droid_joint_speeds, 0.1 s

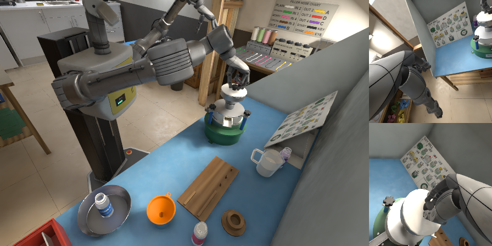R joints 114 25 -83 95 76 -79 92, 631 158 1084, 1 1 -100, 100 8 1, 19, tips 16 32 134, 26 67 135, 7 68 135, -11 46 60. L joints -28 93 76 115 102 -98 25, 386 555 1196, 0 0 -100, -100 0 0, 104, tips 9 10 133, 25 -112 135, 7 -113 135, -11 -113 131. Torso joints 612. Base. Camera 600 -624 1464, -19 74 -65, 95 30 7

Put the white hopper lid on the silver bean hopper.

[-0.01, -0.02, -0.01, 0.01, -0.02, 0.00, 0.03, 0.95, 0.000, 0.000, 0.000, 0.000, 0.000, 0.000, 0.000, 0.000, 0.000, 0.000, 0.000, 0.000, 0.00, 0.00, 0.00, 0.00, 0.00, 0.00, 0.00, 0.00, 0.000, 0.000, 0.000, 0.000, 0.000, 0.000, 0.000, 0.000, 0.000, 0.000, 0.000, 0.000, 0.000, 0.000, 0.000, 0.00]
